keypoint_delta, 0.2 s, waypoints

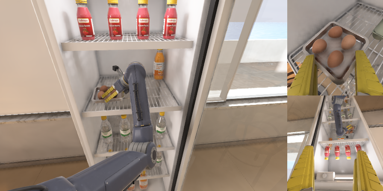R 19 -129 258, 0 77 64, -99 -7 9, 110. L -172 369 653, -58 70 42, 58 0 81, 105. Camera 394, 0 50 87, 100 0 0

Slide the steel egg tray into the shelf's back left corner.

R500500500500500500500500500 L477500500497500497502500504
